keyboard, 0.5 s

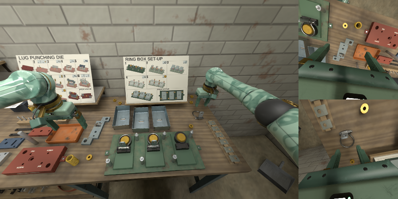R 344 465 488, 0 100 0, -100 0 -6, 50. L -337 372 253, 0 100 -1, -100 0 -7, 110. Base. Camera 571, 0 65 76, 100 0 0

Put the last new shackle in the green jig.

R> d4 f36 s30 e1
